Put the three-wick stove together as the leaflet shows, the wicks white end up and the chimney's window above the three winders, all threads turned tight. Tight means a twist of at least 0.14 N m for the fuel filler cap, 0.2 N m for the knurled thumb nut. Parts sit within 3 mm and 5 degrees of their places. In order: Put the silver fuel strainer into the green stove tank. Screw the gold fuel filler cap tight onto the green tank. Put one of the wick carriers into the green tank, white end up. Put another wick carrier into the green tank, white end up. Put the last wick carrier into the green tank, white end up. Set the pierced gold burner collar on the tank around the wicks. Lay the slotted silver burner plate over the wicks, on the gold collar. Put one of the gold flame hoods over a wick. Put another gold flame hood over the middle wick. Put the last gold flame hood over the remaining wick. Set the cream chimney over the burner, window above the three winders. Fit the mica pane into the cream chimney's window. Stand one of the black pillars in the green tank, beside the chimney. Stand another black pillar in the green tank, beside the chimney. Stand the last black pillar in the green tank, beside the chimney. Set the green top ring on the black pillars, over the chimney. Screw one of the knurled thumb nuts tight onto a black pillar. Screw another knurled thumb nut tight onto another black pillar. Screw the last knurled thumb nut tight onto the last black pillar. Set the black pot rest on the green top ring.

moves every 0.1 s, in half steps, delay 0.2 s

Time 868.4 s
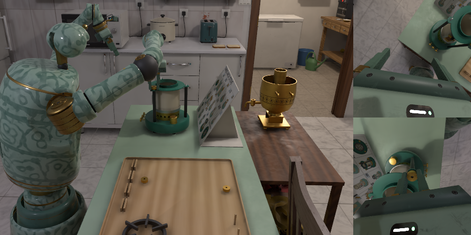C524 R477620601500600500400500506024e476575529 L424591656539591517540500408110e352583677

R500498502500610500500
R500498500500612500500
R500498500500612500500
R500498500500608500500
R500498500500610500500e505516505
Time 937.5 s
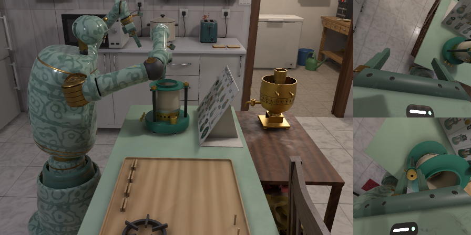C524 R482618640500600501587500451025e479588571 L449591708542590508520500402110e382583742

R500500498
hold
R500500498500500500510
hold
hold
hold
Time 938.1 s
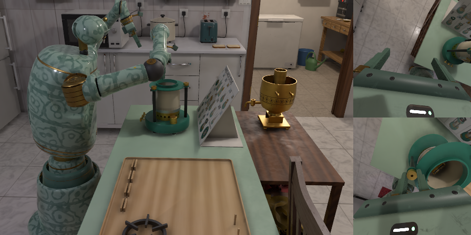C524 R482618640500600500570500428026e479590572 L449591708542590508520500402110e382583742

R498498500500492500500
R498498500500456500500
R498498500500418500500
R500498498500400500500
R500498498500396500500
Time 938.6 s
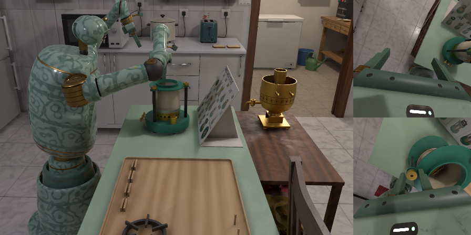C524 R482619640500600500579500439035e479589572 L449591708542591508520500402110e382583742

R500500500500396500500
R498500500500396500500e497488494
R500498498500398500500
R500498498500396500500
R498498500500396500500
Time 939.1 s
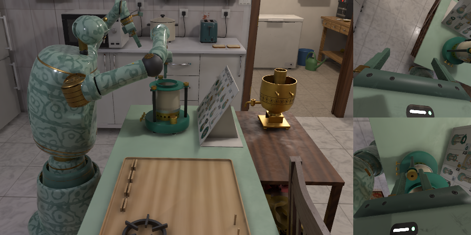C524 R482619640500600500595500531035e478584570 L449591708542590508520500402110e382583742

R498498500500396500500
R500498500500398500500
R500498498502396500500
R498500498500398500500e497492494
R498500498500396498500
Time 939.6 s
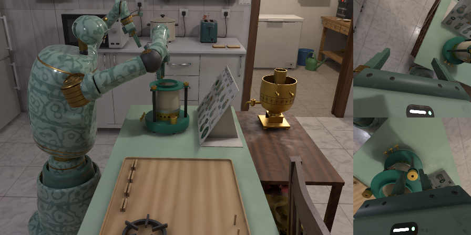C524 R482618640499600500527500596035e476579569 L449591708542591508520500402110e382583742

R500498500500396498500
R500498500500396500500
R500498500500398500500
R498498500500398500500
R498500498500396500500
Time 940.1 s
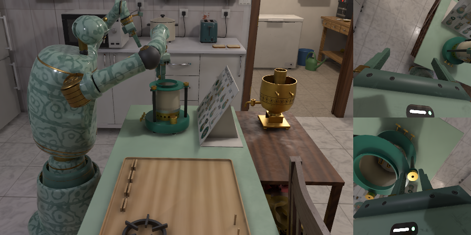C524 R482619640500600500435500576035e475576569 L449591708542590508520500402110e382583742

R500498498500396500500e500498500
R500498500500398500500
R500500500500396500500
R498500500500396500500
R498498498500404500500
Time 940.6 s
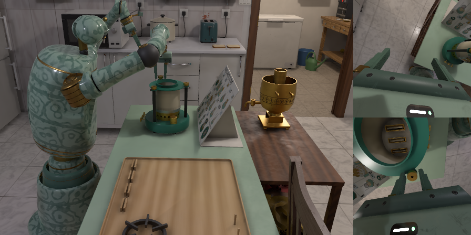C524 R482618640500600500400500499035e474574568 L449591708542590508520500402110e382583742

R500498498500440500500
R500498500500480500500
hold
R498498500500500500500
hold
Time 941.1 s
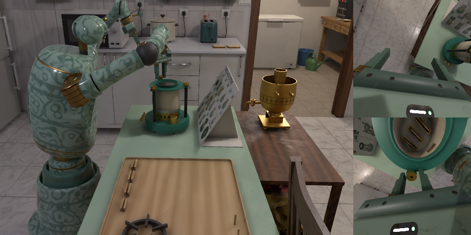C524 R482619640500600501429500430035e474572568 L449591708542591508520500402110e382583742

R500500498500500500466
R500500498
hold
hold
R498498498500508500500
R498498498500546500500
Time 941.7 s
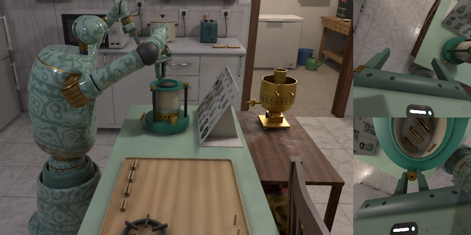C524 R483619640500600501429501430024e474572568 L449591708542591508520500402110e382583742

R498500498500584500500
R498500498500602500500
R498500498500606500500
R498500498500606500500
R498500498500606500500e508518503
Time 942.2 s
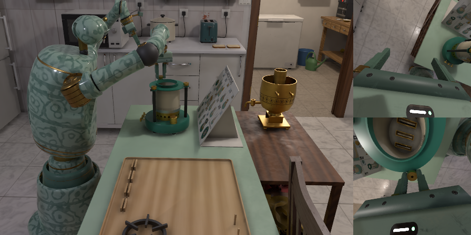C524 R482619640500600500403500476024e474573568 L449591708542590508520500402110e382583742

R500500500502606500500
R500500500502606500500
R500500498500606500500
R500500498500606500500
R500500498500606500500
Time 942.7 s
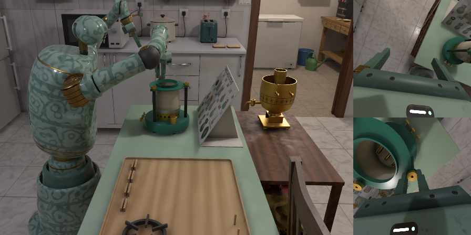C524 R482619640500600500427500569024e475576569 L449591708542590508520500402110e382583742

R502500498502606500500
R502500498502608500500
R502500498500606500500
R501500496500606500500
R499500496500606500500e506520501
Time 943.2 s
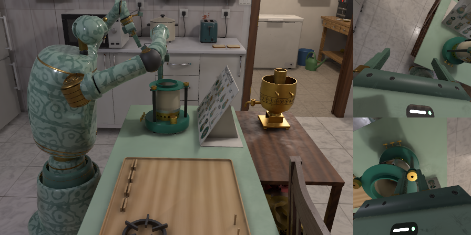C524 R482619640500600501519499598024e477579569 L449591708542590508520500402110e382583742

R499500496500608500500
R498500496500608502500
R498500496500606502500
R498500496500606502500
R498500496500606502500
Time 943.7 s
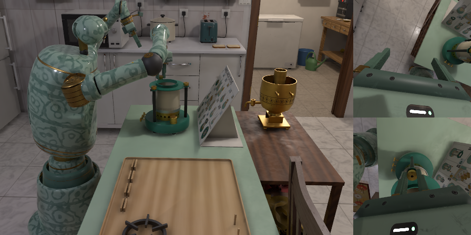C524 R482619640500600501593500537023e478584570 L449591708542591508520500402110e382583742

R498500496500606502500e505526507
R498500496500600500500
R498500496500592500500e504536514
R498500498500566500500
R498500498502530502500
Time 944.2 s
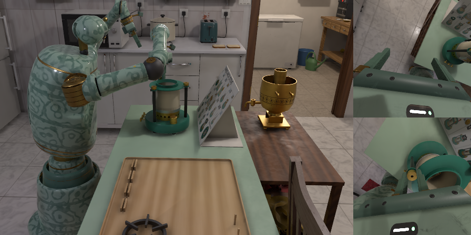C524 R482619640500600500582500443023e479589572 L449591708542591508520500402110e382583742

hold
hold
R498500496500500500511
hold
hold
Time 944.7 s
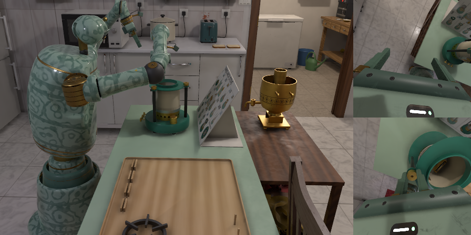C524 R482619640500600500561500421023e479593574 L449591708542591508520500402110e382583742

hold
R500498500500488500500
R500498500500450500500
R500498500500414500500e498472486
R498498500500400500500
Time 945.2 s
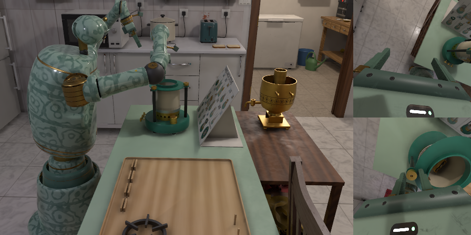C524 R482619640500600500564500423034e479593573 L449591708542591508520500402110e382583742

R498498500500398500500
R500498498500396500500
R500498498500396500500
R498498498500398500500
R498500500500398500500
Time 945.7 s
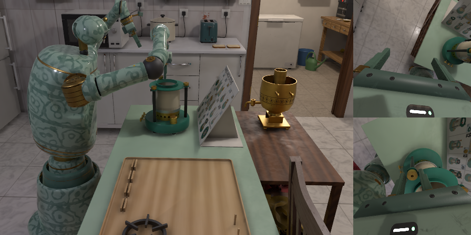C524 R482619640500600501600500503034e479587571 L449591708542590508520500402110e382583742

R500498500500398500500
R500498500500398500500
R498498498500398498500
R498500498500396498500
R500498500500396500500e498494498
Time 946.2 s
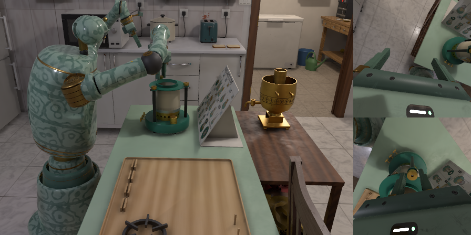C524 R482619640499600500554500584034e477581570 L449591708542590508520500402110e382583742

R500498500500396500500
R498500500500398500500
R498498498500398500500
R500498498500398500500
R500498500500396500500
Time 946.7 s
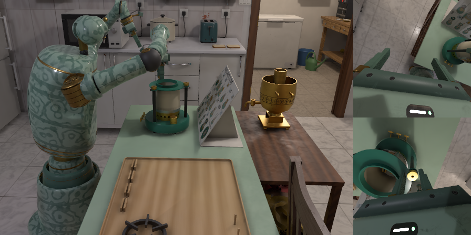C524 R482619640500600500459500591034e476578569 L449591708542591508520500402110e382583742

R500498500500396500500
R498500500500396500500
R498498498500396500500
R500498498500398500500
R500500498500398500500
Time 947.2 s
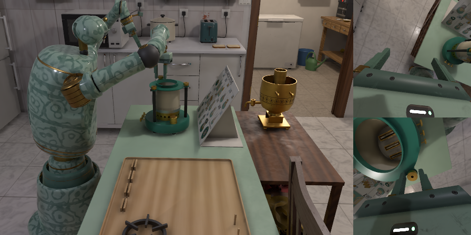C524 R482619640500600500404500527034e475574568 L449591708542590508520500402110e382583742

R500500500500396500500
R500498500500396500500e500500502
R498498500500398500500
R498498498500398500500
R500498498500396500500
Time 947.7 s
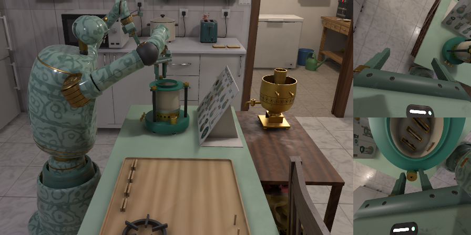C524 R482619640500600500431500427034e474572568 L449591708542590508520500402110e382583742

R500498500500396500500
R498500500500396500500
R498500500500396500500
R500498498500408500500
R500498498500446500500
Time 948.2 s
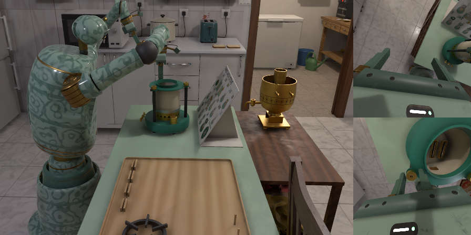C524 R482619640500600501522501402034e473570568 L449591708542591508520500402110e382583742

R498498500500482500500
R498500500
hold
R500500498500500500466
hold
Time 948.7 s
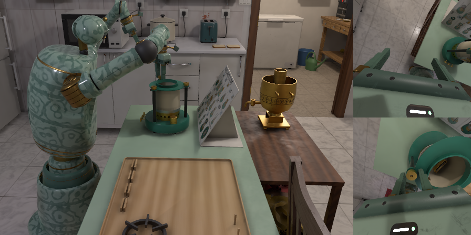C524 R482619640500600501562501421034e473570568 L449591708542590508520500402110e382583742

hold
hold
R500498498498512498500
R500498498498552498500
R500498498500590500500
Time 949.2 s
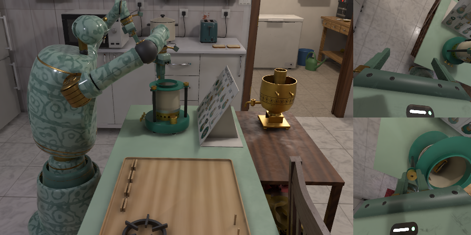C524 R482619640499600501562501422023e473570568 L449591708542590508520500402110e382583742

R500498498500606500500
R502498498500610500500e506512501
R501498496500610500500
R501498496500610500500
R501498496500612500500
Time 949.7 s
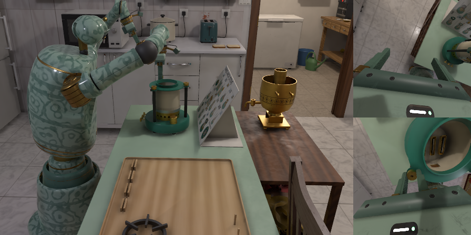C524 R482619640500600501490501401023e473571568 L449591708542590508520500402110e382583742

R501498496500612500500
R499498496500610500500
R499498496500612500500
R499498494500612500500
R499498494500610500500
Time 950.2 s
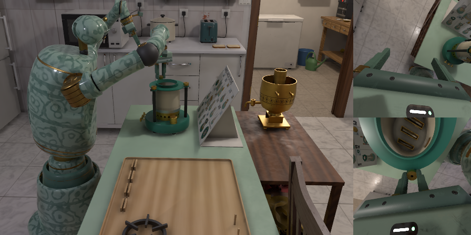C524 R482619640500600500409500458023e474573568 L449591708542590508520500402110e382583742

R499498494500610500500
R499498494500610500500e510516499
R497500494500612500500
R497500494500610500500
R497500494500610500500
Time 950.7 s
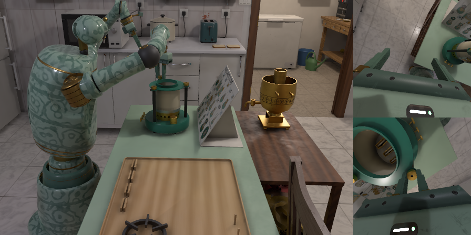C524 R482619640500600500418500557023e475576569 L449591708542590508520500402110e382583742

R498500496500610500500
R498500496500610500500
R498500496500610500500
R496500497500610500500e508524499
R496500497500610500500
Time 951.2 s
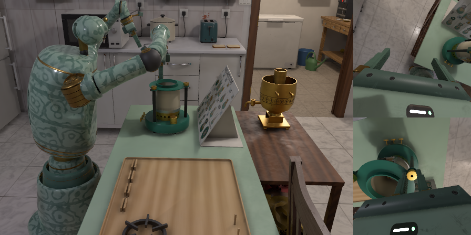C524 R483619640500600500507500600023e476579569 L449591708542590508520500402110e382583742

R496500499502610500500
R498500498502610500500
R498500498500610500500
R498500498500610500500
R498500498500610500500
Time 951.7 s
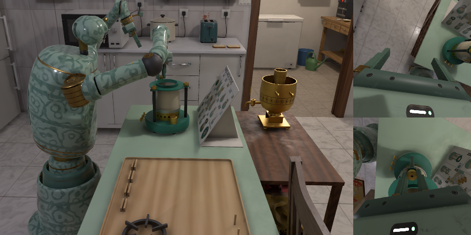C524 R482619640500600500584500554023e478584570 L449591708542591508520500402110e382583742

R498500498500608500500
R498500498500604500500e503524510
R498500500502598500500e504532514
R500500500502564500500e503530510
hold
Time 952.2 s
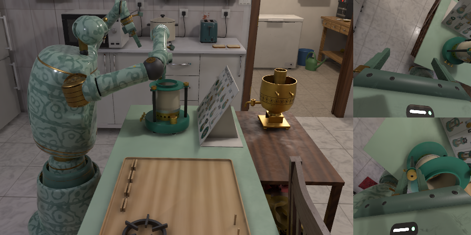C524 R482619640500600500589500455023e479589572 L449591708542591508520500402110e382583742

hold
hold
R500500498502500500511
hold
R498498500500496500500
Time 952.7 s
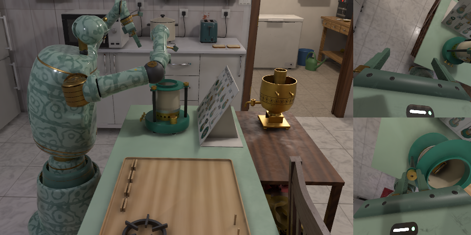C524 R482619640500600500567500425023e479592573 L449591708542590508520500402110e382583742

R498498500500460500500
R498498500500420500500
R500498498500400500500
R500498498500396500500
R498498500500396500500
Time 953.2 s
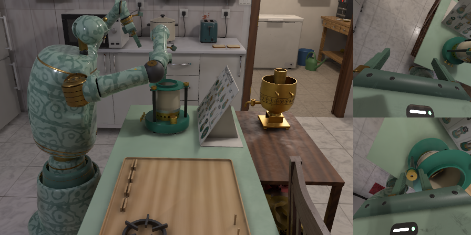C524 R482619640500600501586501448034e479591572 L449591708542590508520500402110e382583742

R498498500500396500500
R500500498500396500500e498486496
R500498498500398498500
R498498500500396500500
R498500500500398500500
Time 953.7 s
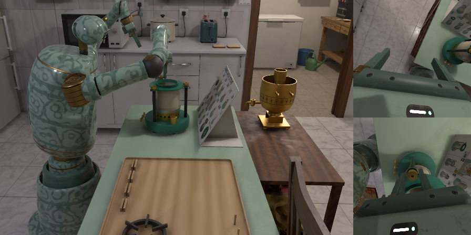C524 R482619640499600500590500543034e478585570 L449591708542591508520500402110e382583742

R500498500500398500500
R500498498500396500500
R500498498500396500500e497490494
R498498500500396500500
R500498500500396500500
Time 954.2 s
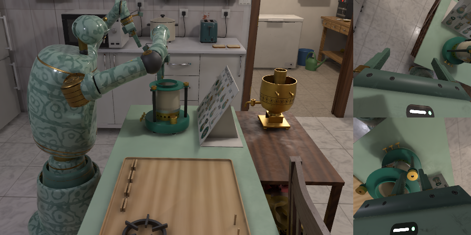C524 R482619640499600500515500599034e477580569 L449591708542591508520500402110e382583742

R498498500502398500500
R498500498502398500500
R500500498500396500500
R500498500500396498500
R498498500500396500500
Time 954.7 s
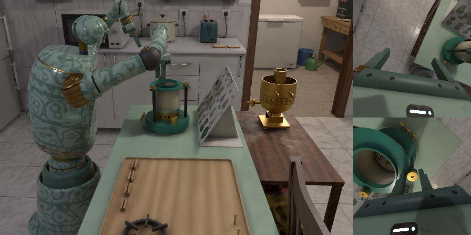C524 R482619640500600501433499574034e476577568 L449591708542590508520500402110e382583742

R498498498500396500500e498494500
R500498500500396500500
R500500500500396500500
R500500498500398500500
R498498498500398500500
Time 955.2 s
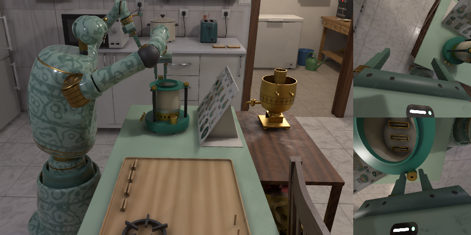C524 R482619640500600500403500475034e475574568 L449591708542591508520500402110e382583742

R500498500500398500500
R500498500500398500500
R498498500500396500500
R498500498500396500500
R500500498500396500500
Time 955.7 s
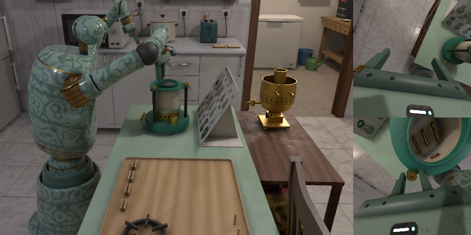C524 R482619640500600501466501406034e473571568 L449591708542590508520500402110e382583742

R500498500500398500500e500500500
R498498500500402500500
R498498500500436500500
hold
R500500498500496498500
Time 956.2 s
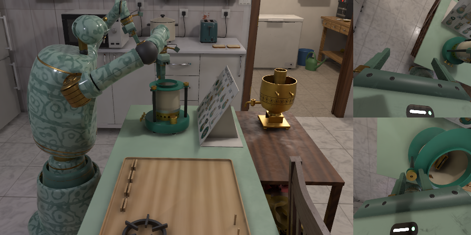C524 R482619640500600501550501414034e473570568 L449591708542591508520500402110e382583742

hold
hold
R498498500500502500466
hold
R500498498500500500500
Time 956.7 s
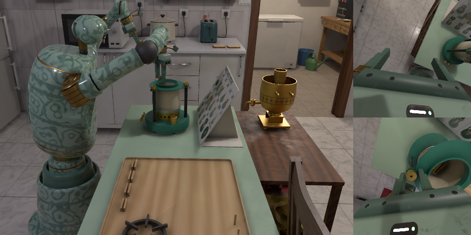C524 R482619640500600501567500426034e473570568 L449591708542591508520500402110e382583742

hold
R500498498500504500500
R500498498500542500500
R500498498500584500500
R502498498500606500500
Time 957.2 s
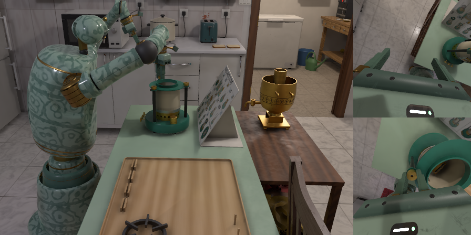C524 R482619640500600501566501425023e473570568 L449591708542590508520500402110e382583742

R502498498500612500500
R502498498500612500500
R501498496500610500500
R501498496500610500500e508516499
R501498496502612500500
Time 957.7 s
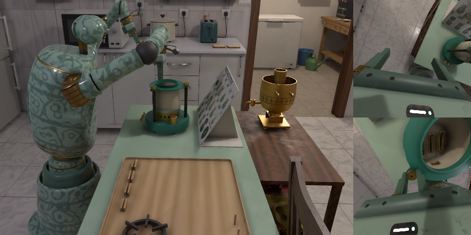C524 R482619640500600500490500401023e473571568 L449591708542590508520500402110e382583742

R501498496502612500500
R499498496500610500500
R499498494500612500500
R499498494500612500500
R499498494500610500500
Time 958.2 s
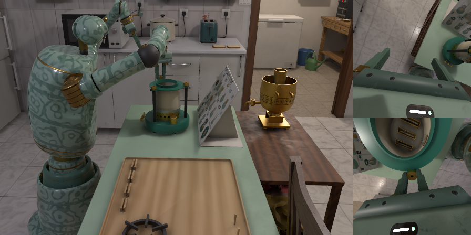C524 R482619641500600500406500467023e475574569 L449591708542590508520500402110e382583742

R499498494500612500500
R497498494500612500500
R497498494500612500500
R497498494500610500500
R497498494500610500500e508522499
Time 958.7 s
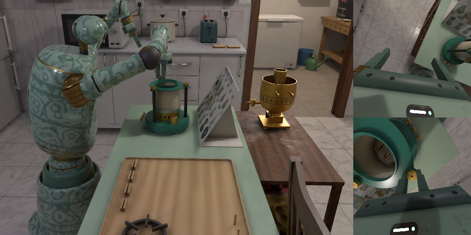C524 R483619640500600500424500565023e476577569 L449591708542591508520500402110e382583742

R496498497500612500500
R496498497500612500500
R496498497500612500500
R496498497502610500500
R496498497502610500500
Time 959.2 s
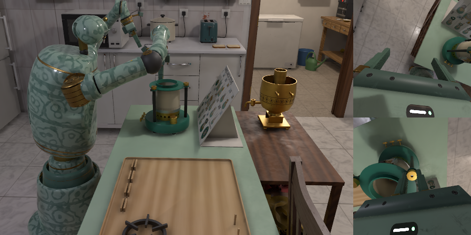C524 R483619640500600500517500599023e477581570 L449591708542591508520500402110e382583742

R496498499500612500500
R496498499500614502500
R498500498500614502500
R498500498500614500500
R498500498500614500500e505528507
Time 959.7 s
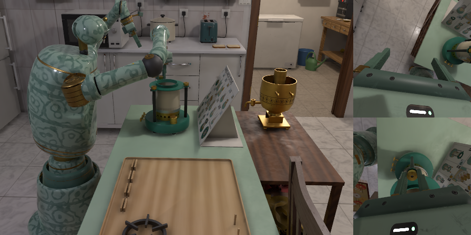C524 R482619640500600501593500538026e478585570 L449591708542591508520500402110e382583742

R498500500500612500500
R498500500500608500500
R500500500500570500500
R500500498
R500500498500506500500
